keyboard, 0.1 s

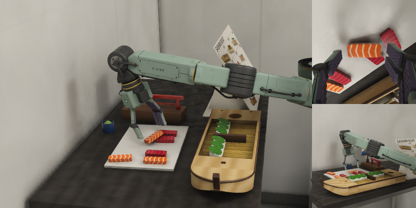R -48 595 1413, 31 95 -2, 74 -23 63, 80. Base. Camera 652, -2 34 94, 100 5 0

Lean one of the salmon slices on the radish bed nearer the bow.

> f3
